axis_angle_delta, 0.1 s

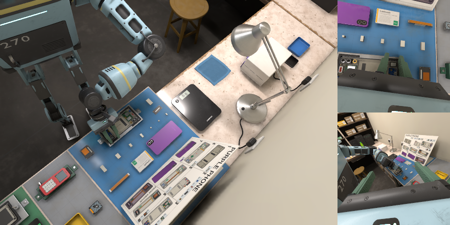R 376 -242 396, 29 92 -27, 95 -31 -2, 110. L 503 107 49, 59 8 -81, 14 -99 0, 27. Base. Camera 810 57 1027, -28 29 -91, 50 86 12

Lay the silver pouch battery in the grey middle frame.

right position: 0.0 0.0 0.0
left position: 1.9 1.2 0.4; rotation: -0.01 -0.01 -1.00 12.0
base: 0.0 0.0 0.0
